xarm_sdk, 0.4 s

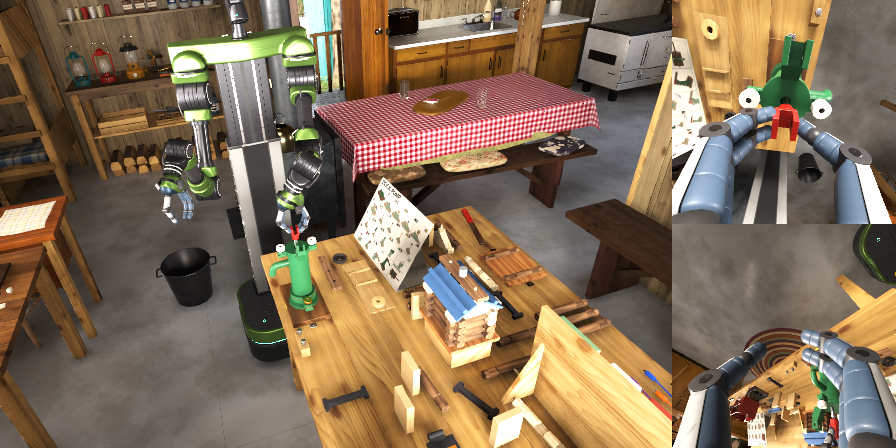R 521 -369 371, 29 0 -96, -69 69 -21, 38, tips 0 -28 146, 12 27 147, -12 27 146. L 706 -13 336, -2 1 -100, 3 -100 -2, 18, tips 0 18 144, 12 -17 145, -12 -18 145. Base. Camera 2028 -262 1190, -81 24 -54, 33 94 -7
right.set_servo_cartesian([520.8, -369.1, 371.1, -167.9, 11.9, -132.7])
right.set_gripper_position(253)
right.move_thumb(0.0, -27.7, 145.6)
right.move_index(11.5, 26.9, 146.7)
right.move_middle(-11.5, 27.1, 146.5)
left.set_servo_cartesian([705.6, -12.8, 336.3, -179.1, 1.4, 2.0])
left.set_gripper_position(124)
left.move_thumb(0.0, 18.2, 144.0)
left.move_index(11.5, -16.9, 145.5)
left.move_middle(-11.5, -17.6, 145.1)
base.move(0.0, 0.0, 0.0)

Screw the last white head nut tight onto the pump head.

right.set_servo_cartesian([520.7, -369.1, 371.2, -167.9, 12.0, -132.8])
right.move_thumb(0.0, -28.0, 145.6)
right.move_index(11.5, 27.2, 146.7)
right.move_middle(-11.5, 27.0, 146.5)
left.set_servo_cartesian([704.9, -13.2, 332.5, -179.2, 1.3, 2.1])
left.set_gripper_position(25)
left.move_thumb(0.0, -4.9, 134.0)
left.move_index(11.5, 4.1, 136.5)
left.move_middle(-11.5, 3.0, 136.4)
